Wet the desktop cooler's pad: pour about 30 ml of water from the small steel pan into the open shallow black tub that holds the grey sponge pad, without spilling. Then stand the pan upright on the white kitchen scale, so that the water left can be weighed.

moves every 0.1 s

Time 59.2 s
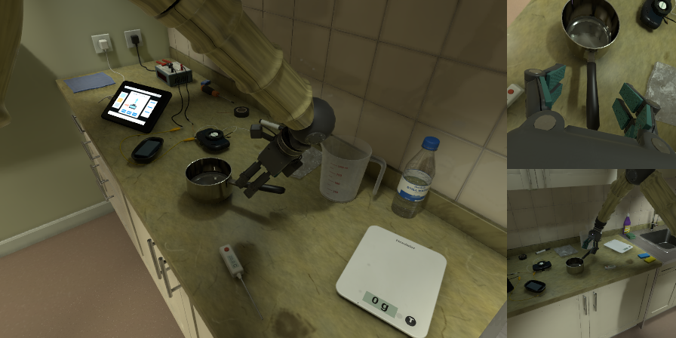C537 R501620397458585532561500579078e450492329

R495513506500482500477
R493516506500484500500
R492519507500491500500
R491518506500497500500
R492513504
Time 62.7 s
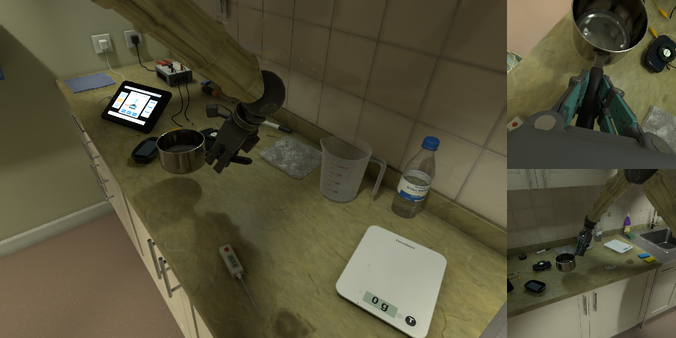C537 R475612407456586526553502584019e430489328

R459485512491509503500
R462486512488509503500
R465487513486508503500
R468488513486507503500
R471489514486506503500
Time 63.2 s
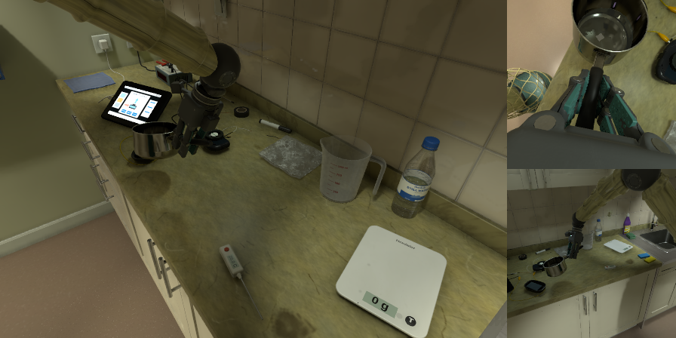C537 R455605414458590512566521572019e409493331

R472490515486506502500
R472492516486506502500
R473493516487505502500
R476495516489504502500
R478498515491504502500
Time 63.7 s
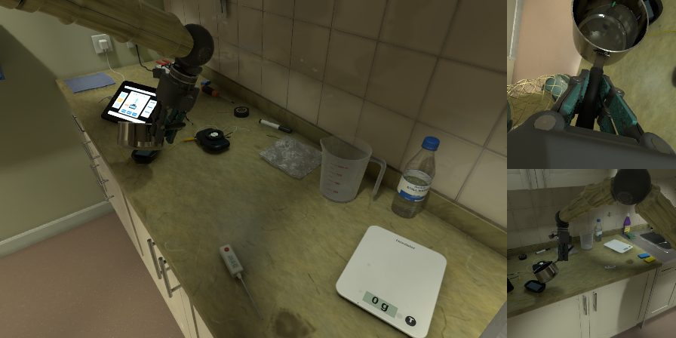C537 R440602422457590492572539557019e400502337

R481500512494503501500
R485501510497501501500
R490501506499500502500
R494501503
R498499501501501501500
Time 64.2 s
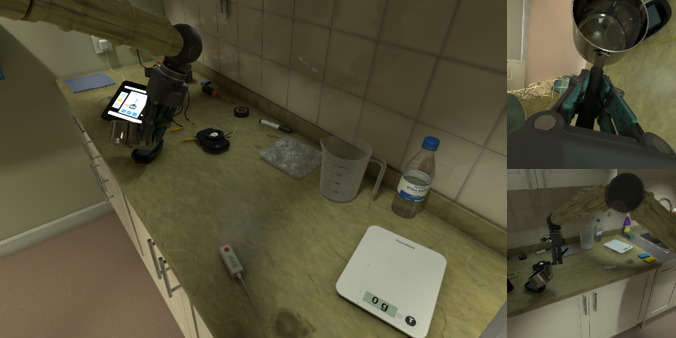C537 R432604427457589485573544552019e398507341

hold
hold
R500498500
hold
hold
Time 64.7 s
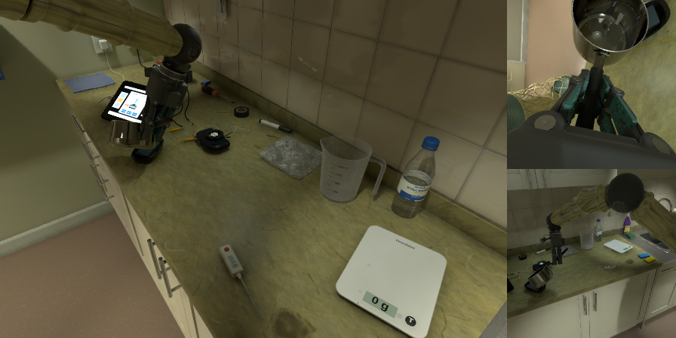C537 R432604427457589486574544551019e397507341

hold
hold
hold
hold
hold
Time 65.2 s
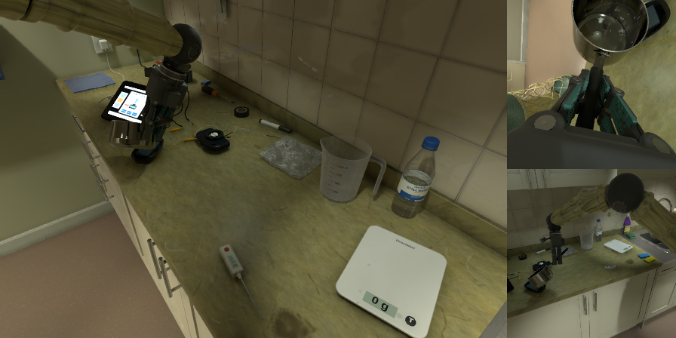C537 R432603427457589486574544551019e397507341

hold
hold
hold
hold
hold
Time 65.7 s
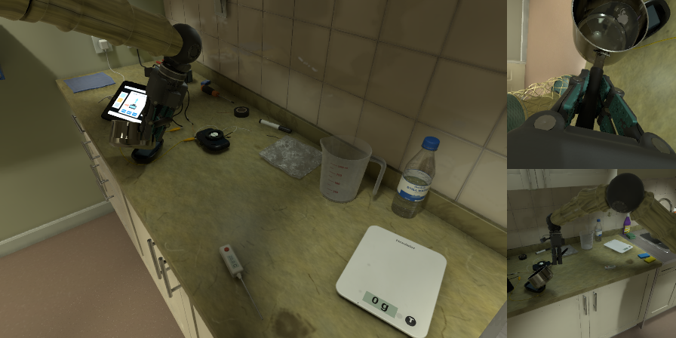C537 R432603427457589486574544551019e397507341

hold
hold
hold
hold
hold
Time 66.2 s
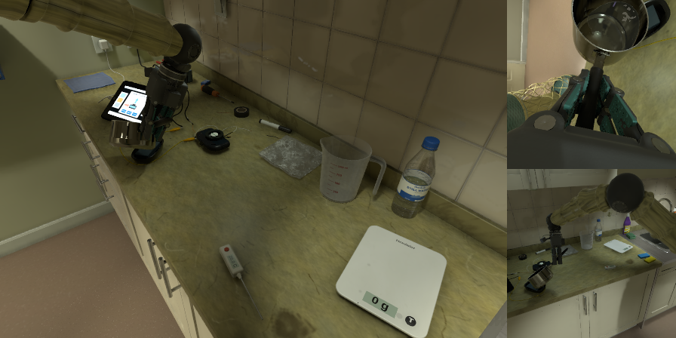C537 R432603427457589486574544551019e397507341

hold
hold
hold
hold
hold
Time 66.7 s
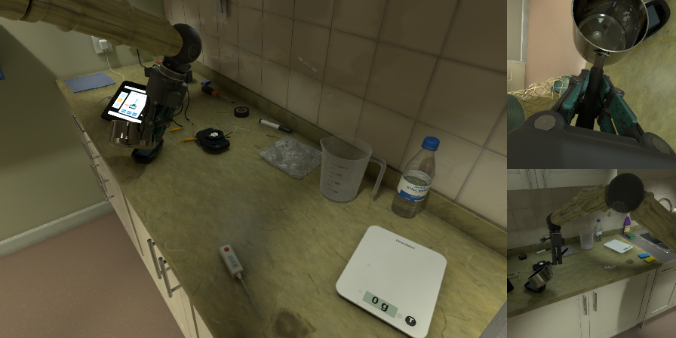C537 R432603427457589486574544551019e397507341

hold
hold
hold
hold
hold
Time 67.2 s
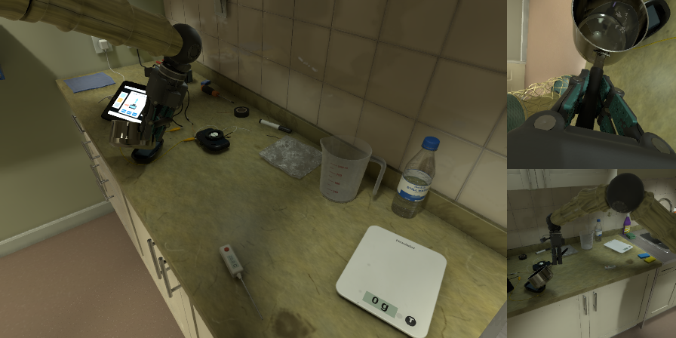C537 R432603427457589486574544551019e397507341

hold
hold
hold
hold
hold
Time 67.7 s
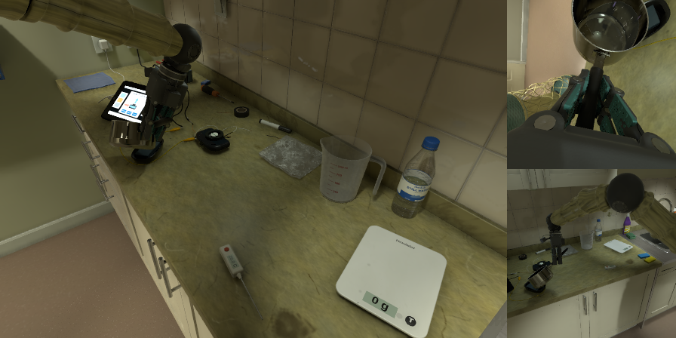C537 R432603427457589486574544551019e397507341

hold
hold
hold
hold
hold
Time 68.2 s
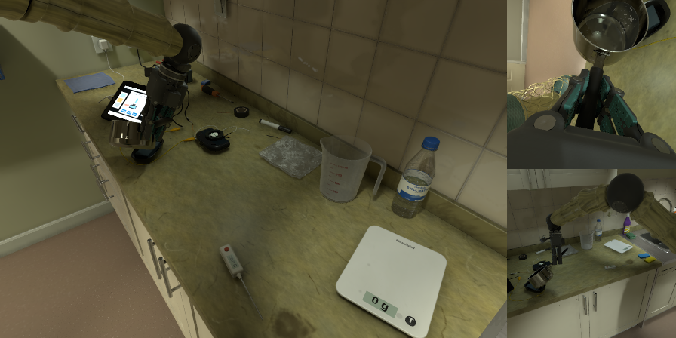C537 R432603427457589486574544551019e397507341

hold
hold
hold
hold
hold
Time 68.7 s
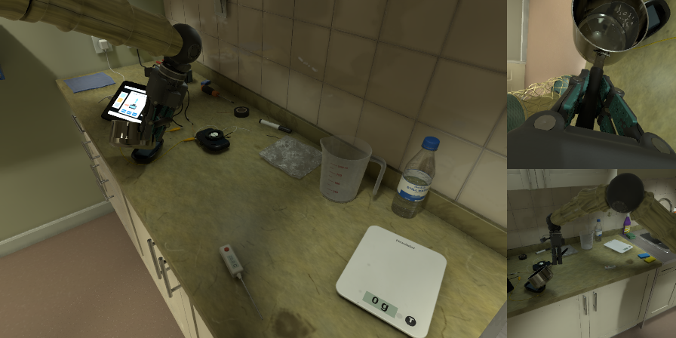C537 R432603427457589486574544551019e397507341

hold
hold
hold
hold
hold
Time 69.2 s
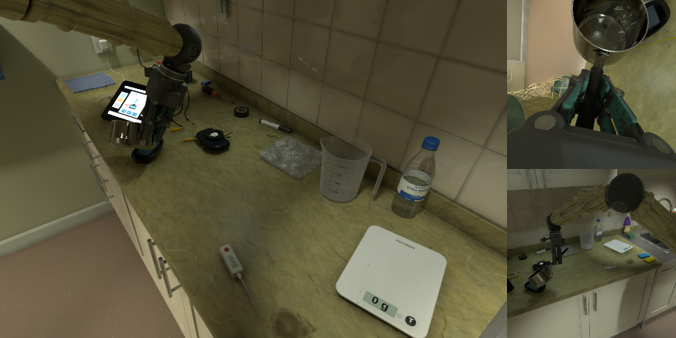C537 R432603427457589486574544551019e397507341

hold
hold
hold
hold
hold
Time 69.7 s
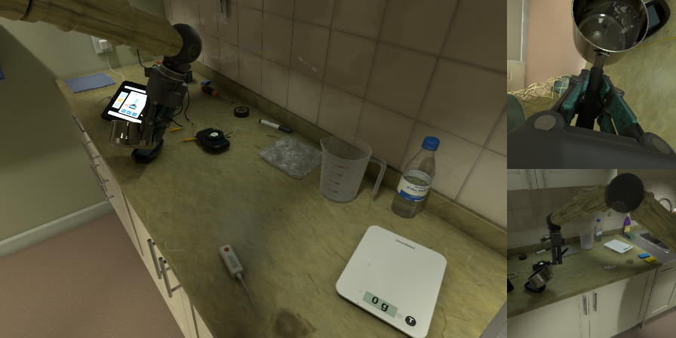C537 R432603427457589486574544551019e397507341

hold
hold
hold
hold
hold
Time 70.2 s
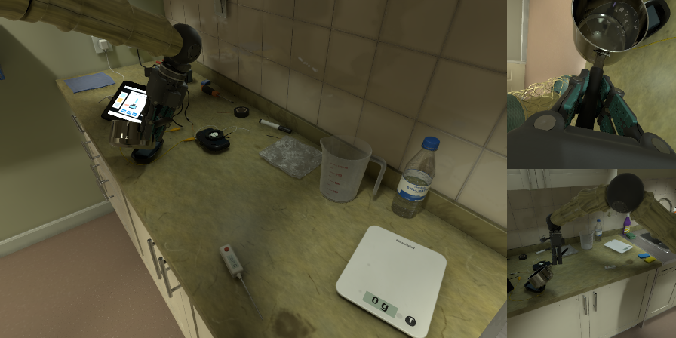C537 R432603427457589486574544551019e397507341

hold
hold
hold
hold
hold
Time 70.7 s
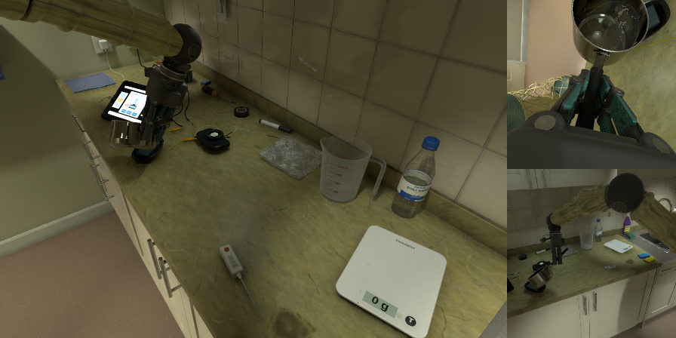C537 R432603427457589486574544551019e397507341

hold
hold
hold
hold
hold
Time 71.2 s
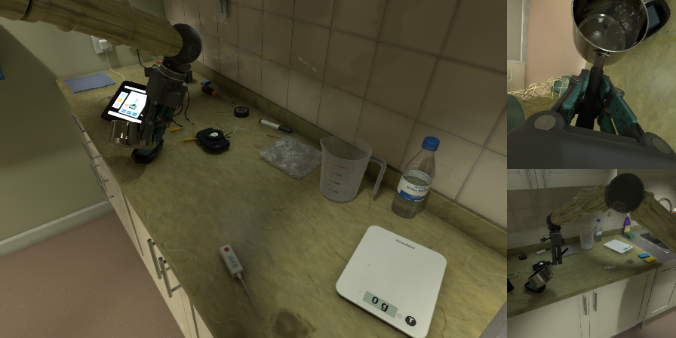C537 R432603427457589486574544551019e397507341

hold
hold
hold
hold
hold
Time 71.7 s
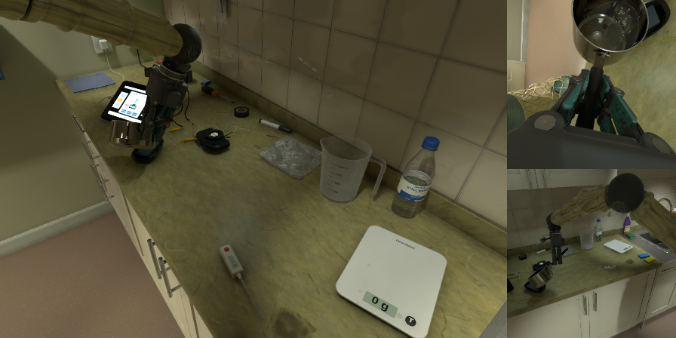C537 R432603427457589486574544551019e397507341

hold
hold
hold
hold
hold
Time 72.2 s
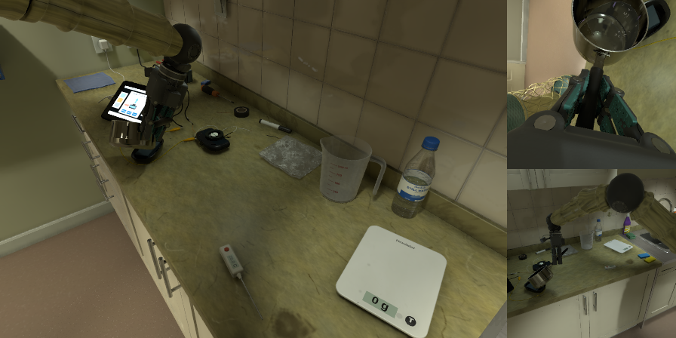C537 R432603427457589486574544551019e397507341

hold
hold
hold
hold
hold
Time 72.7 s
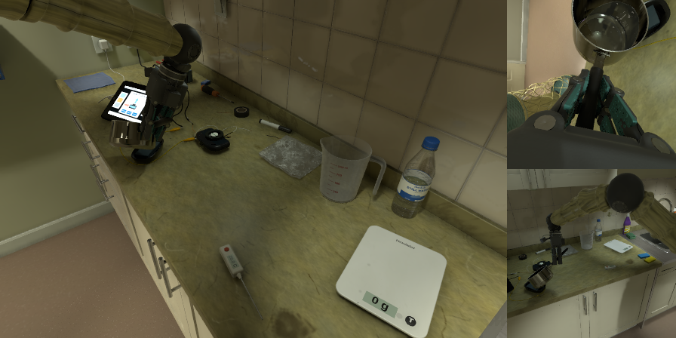C537 R432603427457589486574544551019e397507341

hold
hold
hold
hold
hold
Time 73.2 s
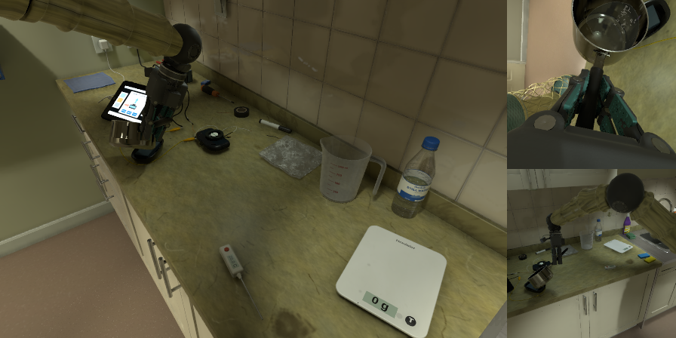C537 R432603427457589486574544551019e397507341

hold
R500498501500500502500
R500498503499500502500
R501498505496500502500
R501497507494499502500
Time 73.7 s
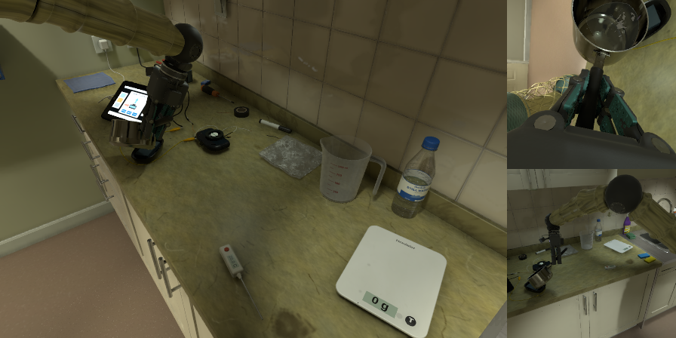C537 R432603428456588482573546550019e399509343

R502497510492499503500
R502496512491500503500
R503496511490501503500
R502495510490501503500
R501496508492500503500
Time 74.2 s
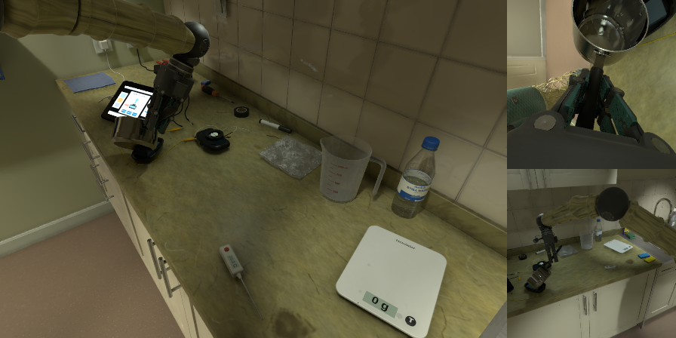C537 R433602434454582466572557540019e408518351

R500496507494500503500
R500496505496501503500
R500496503498501502500
R500497500499500501500
hold
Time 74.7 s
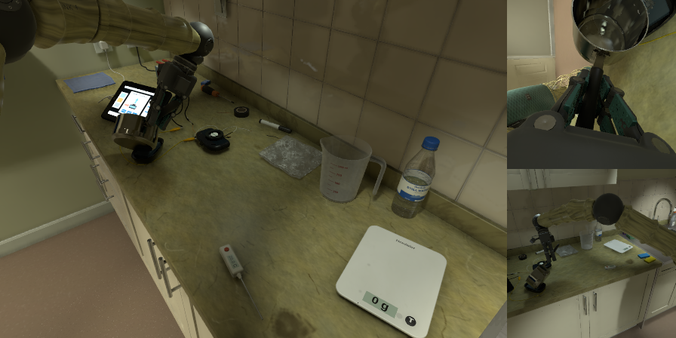C537 R434601436452578459571562535019e412523355

hold
hold
hold
hold
hold
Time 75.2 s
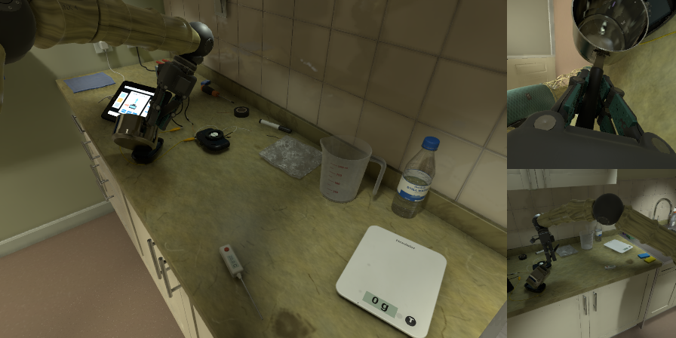C537 R434601436453578459571562535019e412523355

hold
hold
hold
hold
hold
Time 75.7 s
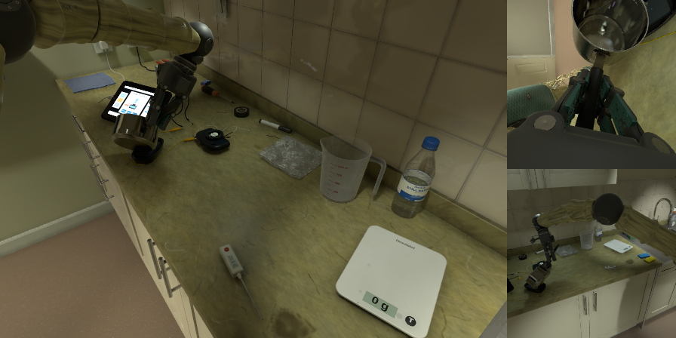C537 R434601436453578459571562535019e412523355

hold
hold
R499500498503500501500
R499501495506500500500
R498501491510500499500
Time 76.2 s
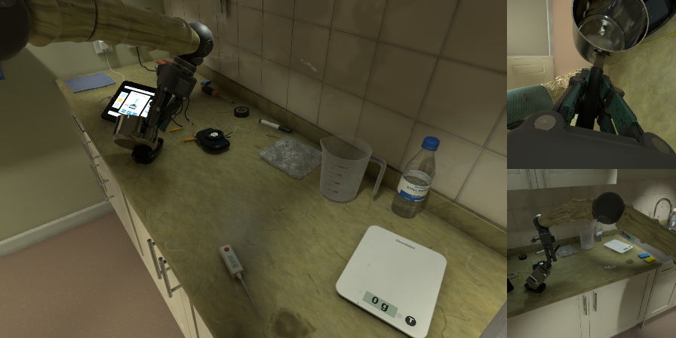C537 R434602435453579462571560537019e411521353

R497502489512500499500
R497502488513500499500
R497502487513499498500
R498500487511499498500
R497497488509500499500
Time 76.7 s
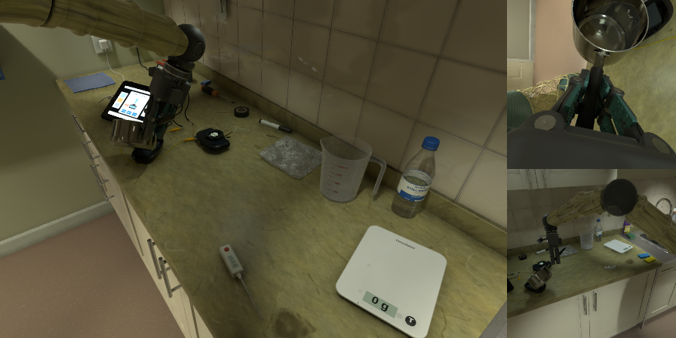C537 R433604429456588480573548549019e400510344

R498497490507500500500
R499497493
hold
R500498500501500501500
hold
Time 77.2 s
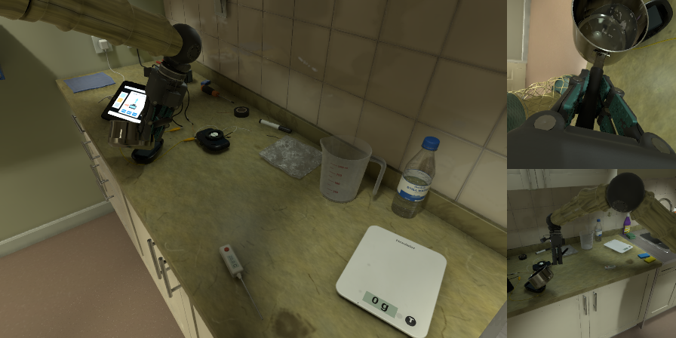C537 R432603426456589485573544552019e398507341

hold
hold
hold
hold
hold
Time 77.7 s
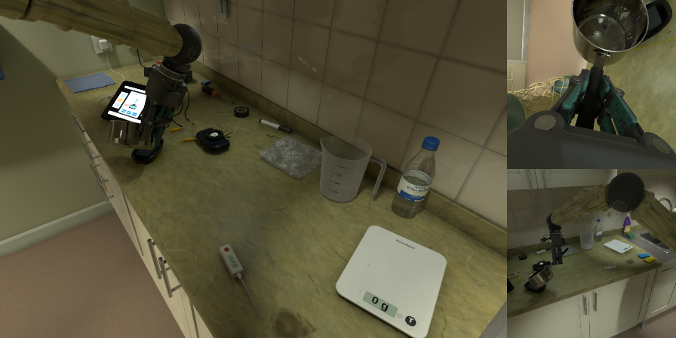C537 R432603426456589486573544552019e398506340

hold
hold
hold
hold
hold
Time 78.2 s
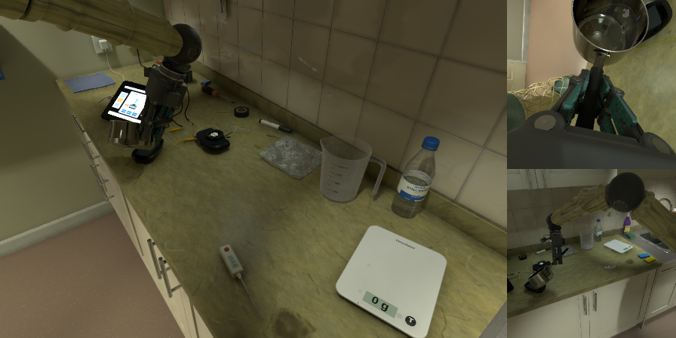C537 R432603426456589486573544552019e398506340

hold
hold
hold
hold
hold
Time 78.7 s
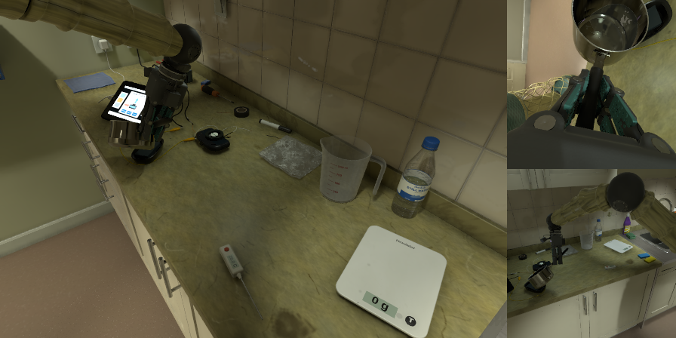C537 R432603426456589486573544552019e398506340

hold
R503497497502500500500
R507496495
R513495489504500501500
R519495484506500501500
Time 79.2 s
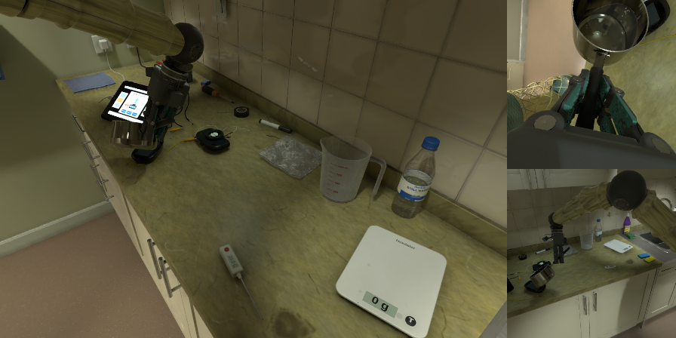C537 R435603424457589488574543553019e398505339

R526496478508500499500
R532497473511500498500
R536499468514501498500
R539499464515502498500
R541501463514503497500
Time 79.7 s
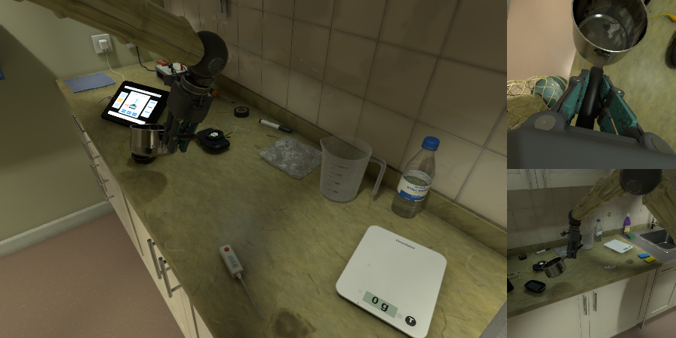C537 R453602410460591508576528558019e403493329

R540503464513503496500
R540504464513503497500
R540504464513504497500
R541504465512505498500
R541504466511505498500
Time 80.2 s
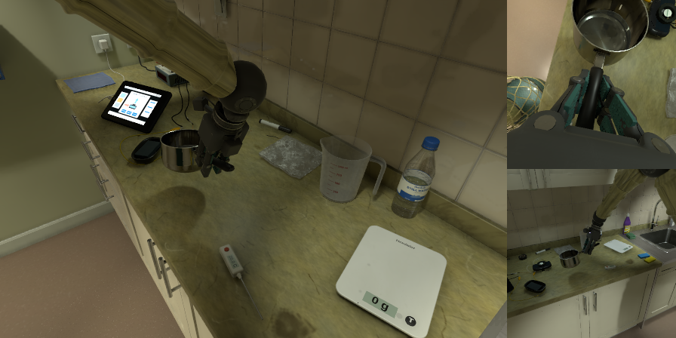C537 R476605391467589532582510557019e416481318

R541504466509505498500
R542504466508505499500
R542503466506506500500
R543502466504506500500
R542501468503506500500
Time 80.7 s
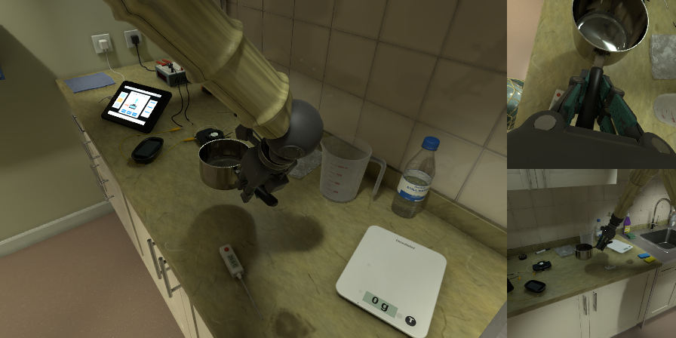C537 R499608373473585545587501549019e436475310

R542500468501506500500
R544500468501507500500
R544501468501507500500
R544502468501507500500
R543502468501507500500
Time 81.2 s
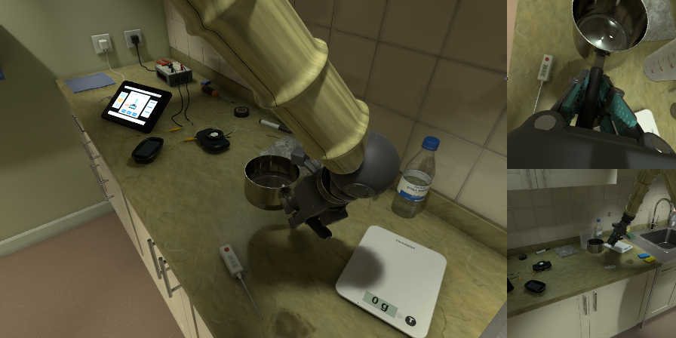C537 R523609356480585549593501537019e453476306

R543502468501507500500
R544503468501506500500
R544505469501506501500e525514510
R544506469501507501500e524517513
R544507470501507500500e530513502
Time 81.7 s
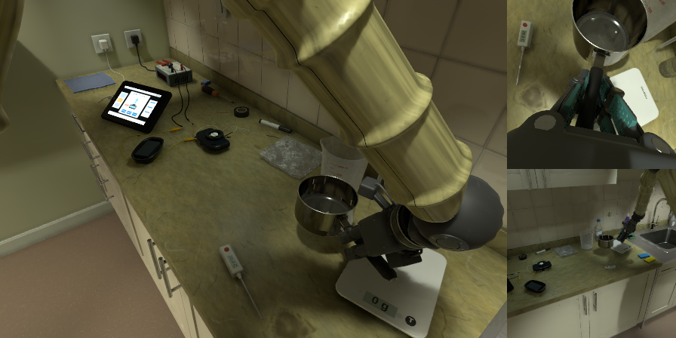C537 R548612339485585551597502526019e468482307

R543507469501506499500e535510492
R543509469501505500500e538511489
R541511472501504500500e538512487
R536513477501503500500e535513488
R531514481501503500500e531513489
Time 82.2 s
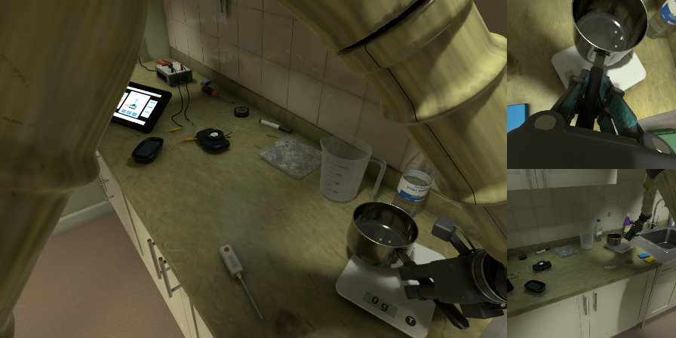C537 R570619325490585551598502518019e488489304

R523513485e526511491
R516512489e521510492
R508511494e516507494
R502508497e511505495
R498504499e508503496
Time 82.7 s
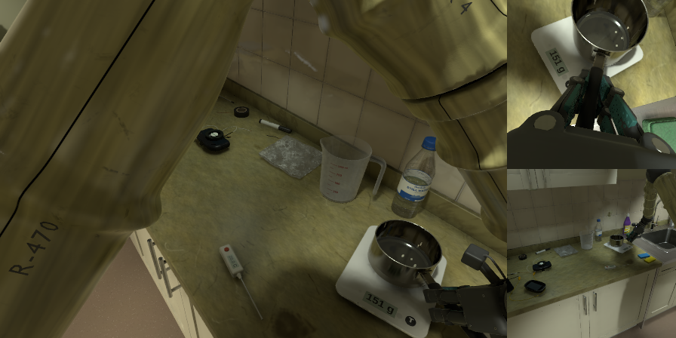C537 R580626320491585552599501516019e497493301

R496503498500500500500e506505501
Re504506504
hold
hold
hold
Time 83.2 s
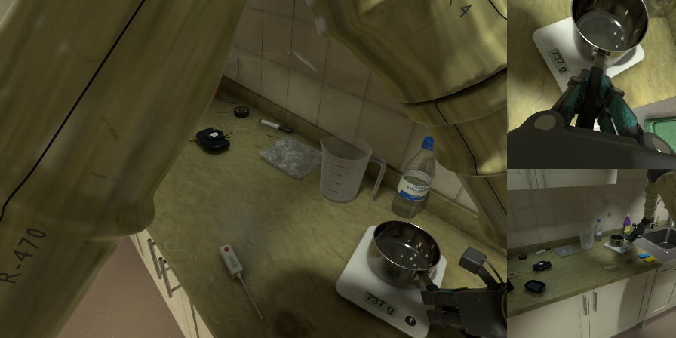C537 R578627319491585553599501516019e498494301

R502500500501500501500
hold
hold
hold
hold
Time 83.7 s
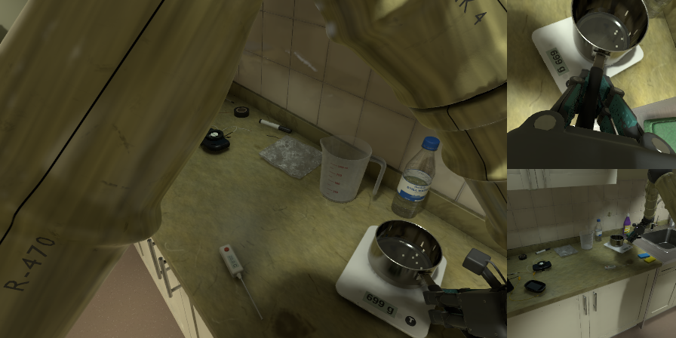C537 R579627319490584554599501516019e499494300

R498499499499500500540
R498501500499500499540
R499501500500500499540
R500500500500500500537
hold
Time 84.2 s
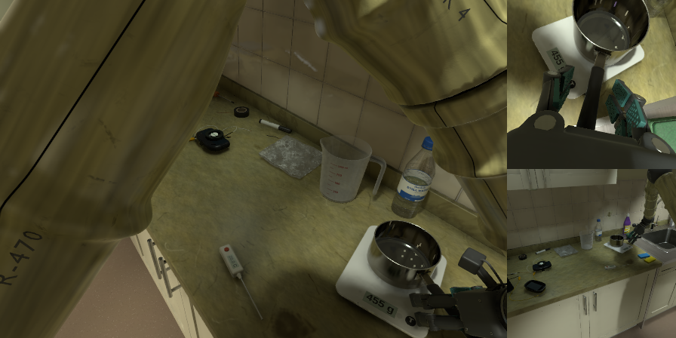C537 R579627319491584553599500515070e499495301

hold
hold
hold
hold
R499497499
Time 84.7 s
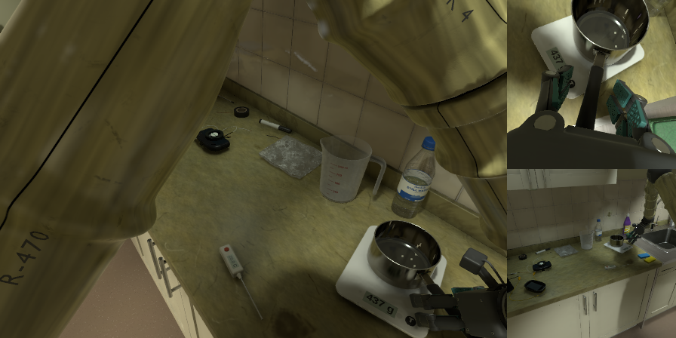C537 R579627319491584553599501515070e499494301

R500495497499499499500
R501488493
R502477488
R502466485e484493508
R500460485e480496516
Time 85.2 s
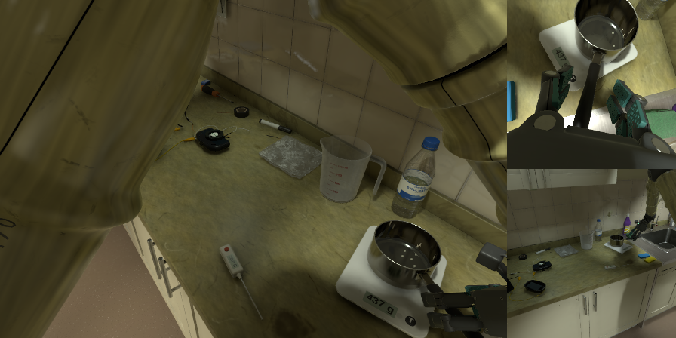C537 R580618315491585552599500516070e494492302

R499460489
R499463491
R500470493
R500481496
R502492500
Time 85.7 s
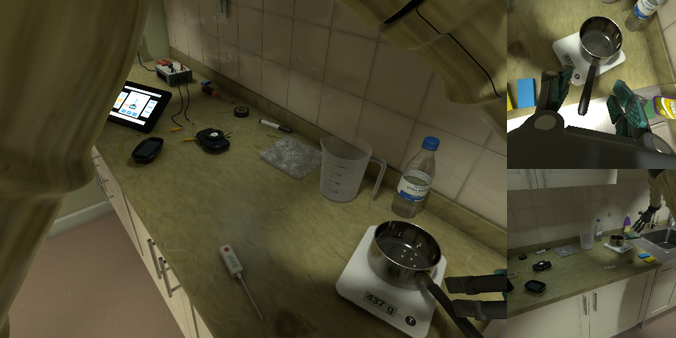C537 R580601310492585552599500516070e486488303

hold
hold
hold
hold
R498499500
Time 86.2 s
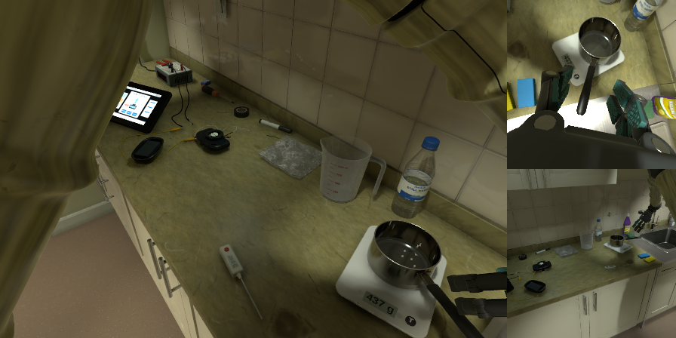C537 R581600311491585552599500516070e486488303

hold
R499500500
hold
hold
R499499500
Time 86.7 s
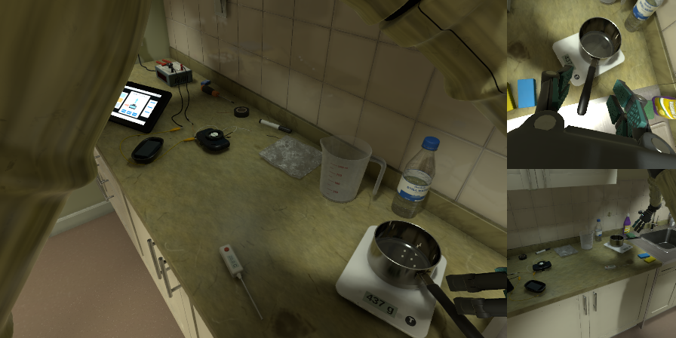C537 R580600311491585552599500516070e486487303

hold
hold
hold
hold
hold
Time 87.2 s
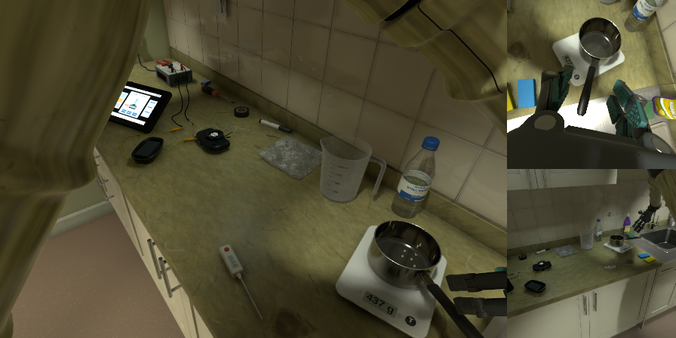C537 R580600311491585552599500516070e486488303

hold
hold
hold
hold
hold
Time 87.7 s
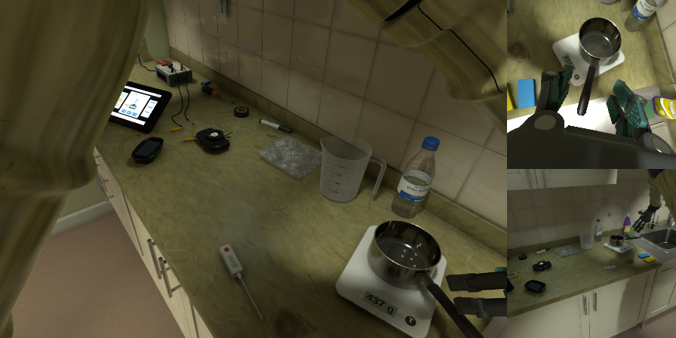C537 R580600311491585552599500516070e486488303

hold
hold
hold
hold
hold
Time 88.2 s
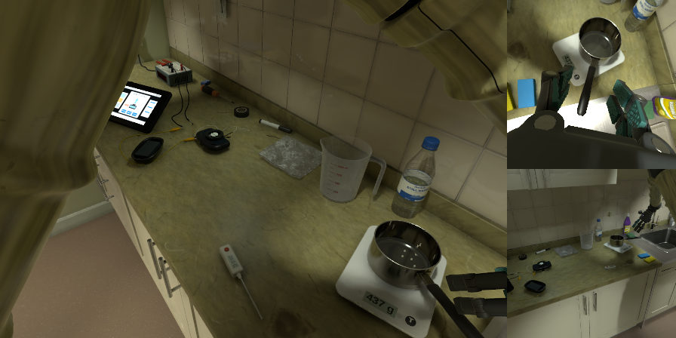C537 R580600311491585552599500516070e486488303

done
